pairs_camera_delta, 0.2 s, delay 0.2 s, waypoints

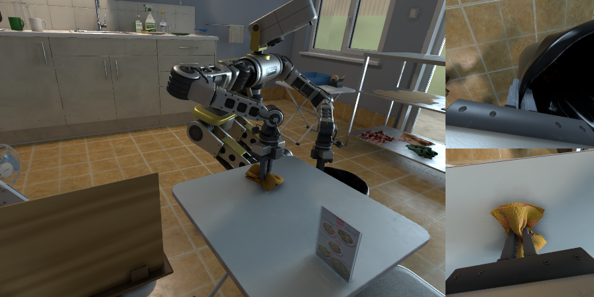R 145 90 917, -4 92 40, 78 -22 59, 12. L 429 115 1196, -3 95 30, 9 30 -95, 6. Base. Camera 1012, 4 -91 -41

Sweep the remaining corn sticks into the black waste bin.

R: position x=-30 y=+8 z=+4 rotation rx=+1.2 ry=-1.1 rz=-0.6 grip=-4 | L: position x=+0 y=+0 z=+0 rotation rx=-0.6 ry=-0.4 rz=-0.2 grip=-6 | base forward=+0 left=+0 turn_left=+0.0
